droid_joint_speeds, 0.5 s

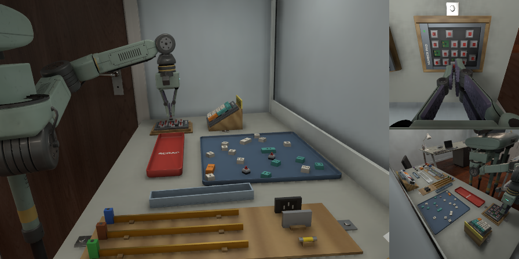R joints -102 108 78 88 73 102 103, 530 434 60, 0 0 -100, -100 6 0, 3. Torso joints 503. Base. Camera 561 -579 288, 5 96 -29, 100 -7 -6

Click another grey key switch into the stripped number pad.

[-0.02, -0.04, 0.03, 0.05, 0.03, -0.04, -0.02, 1.00, 0.000, 0.000, 0.000, 0.000]
